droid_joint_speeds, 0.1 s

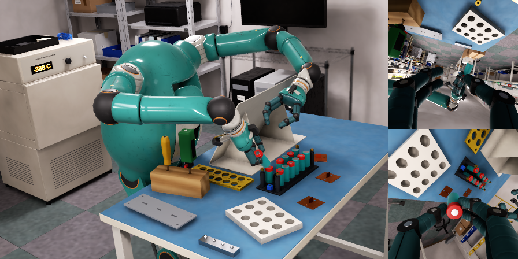R joints 77 81 -64 84 -49 68 80, 527 -284 219, 13 63 -77, -43 73 53, 16, tips 0 -17 145, 12 16 146, -12 17 146. L joints 102 44 -93 77 -10 49 15, 499 -83 246, -20 -87 -45, 97 -13 -20, 33, tips 0 26 146, 12 -24 147, -12 -24 147. Torso joints 473. Base. Camera 1053 -1454 793, -50 79 -35, 86 50 -8

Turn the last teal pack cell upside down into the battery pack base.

[-0.37, 0.14, 0.28, 0.23, 0.64, -0.30, -0.30, 0.99, 0.000, 0.000, 0.000, 0.000, 0.000, 0.000, 0.000, 0.000, 0.000, -0.43, 0.05, 0.48, 0.10, 0.35, -0.08, -0.32, 0.74, 0.000, 0.000, 0.000, 0.000, 0.000, 0.000, 0.000, 0.000, 0.000, 0.000, 0.000, 0.000, 0.00]
